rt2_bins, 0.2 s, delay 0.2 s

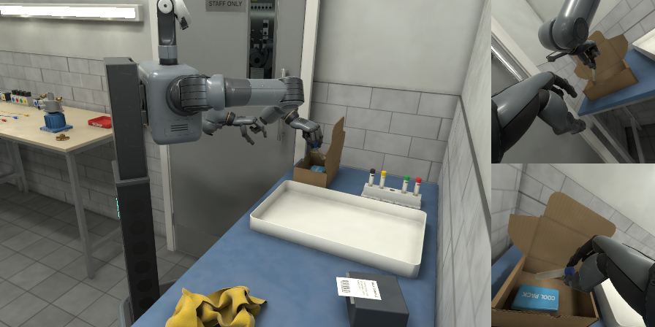R 623 -78 144, 30 -20 -93, 39 -87 31, 5, tips 18 30 123, 24 58 125, 6 45 63, -14 43 57. L 457 131 128, 51 -25 -82, -74 36 -57, 33, tips 17 -12 124, 27 -80 125, 6 -44 75, -13 -40 66. Base. Camera -192 -1267 639, 36 85 -38, 92 -38 2

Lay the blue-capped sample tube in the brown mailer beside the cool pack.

0 131 123 112 129 129 128 255 128 128 128 128 128 128 128 128 128 128 128 128 139 124 136 128 132 131 169 128 128 128 128 128 128 128 128 128 128 128 128 128 128 128
